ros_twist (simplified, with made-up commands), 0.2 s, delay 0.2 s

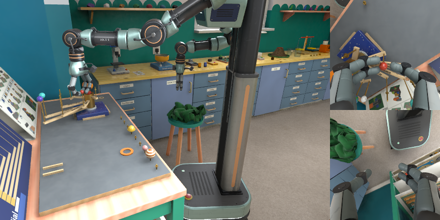R 175 -255 46, 0 -3 -100, 13 99 -3, 60, tips 0 -39 146, 12 38 146, -12 38 146. L 651 180 146, 0 0 -100, 37 93 0, 18, tips 0 18 129, 12 -17 130, -12 -17 130. Base. Camera 344 1145 477, -5 -92 -39, -100 5 1

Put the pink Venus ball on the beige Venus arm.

right_twist: {linear: {x: 0.000, y: 0.000, z: 0.000}, angular: {x: 0.00, y: 0.00, z: 0.00}}
right_gripper: {position: 0.060}
right_thumb: {thumb_x: 0.000, thumb_y: 0.000, thumb_z: 0.000}
right_index: {index_x: 0.000, index_y: 0.000, index_z: 0.000}
right_middle: {middle_x: 0.000, middle_y: 0.000, middle_z: 0.000}
left_twist: {linear: {x: -0.021, y: 0.013, z: 0.046}, angular: {x: 0.00, y: 0.00, z: 0.00}}
left_gripper: {position: 0.018}
left_thumb: {thumb_x: 0.000, thumb_y: 0.000, thumb_z: 0.000}
left_index: {index_x: 0.000, index_y: 0.000, index_z: 0.000}
left_middle: {middle_x: 0.000, middle_y: 0.000, middle_z: 0.000}
cmd_vel: {linear: {x: 0.000, y: 0.000}, angular: {z: 0.00}}
